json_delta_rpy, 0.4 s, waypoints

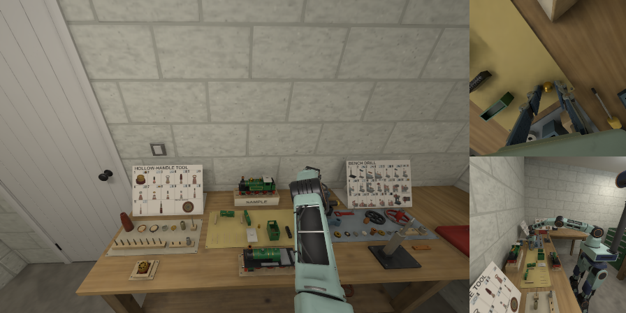R 655 -278 25, 1 -1 -100, 93 -38 1, 35. Base. Camera 11 132 760, 88 -3 -48, -3 -100 0

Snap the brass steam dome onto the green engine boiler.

{"arm": {"position": {"x": -0.1, "y": -0.1, "z": -2.0}, "rotation": {"roll": 0.0, "pitch": -0.1, "yaw": 0.5}, "grip": 0.08}, "base": {"forward": 0.1, "left": 0.1, "turn_left": 0.0}}
